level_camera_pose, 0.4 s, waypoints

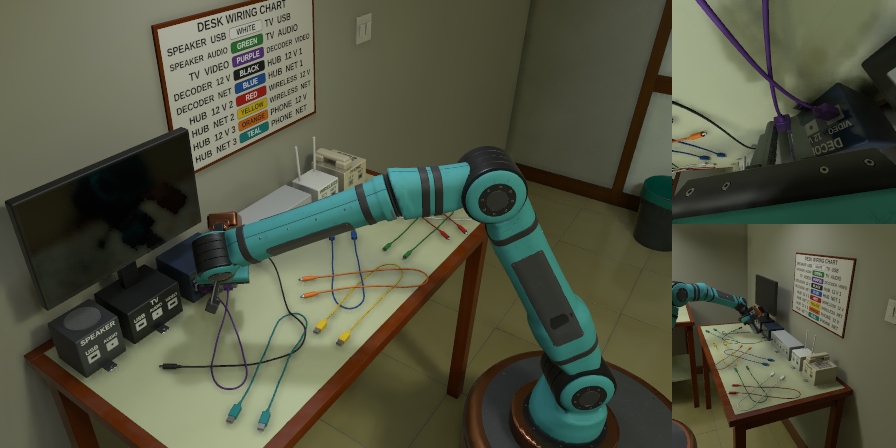R -254 860 1086, -6 79 61, -99 0 -10, 20. Base. Camera 915, 0 54 84, 100 0 0
R437715522494579561401500490020 B500500500

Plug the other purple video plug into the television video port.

R433706509474579556409500458000
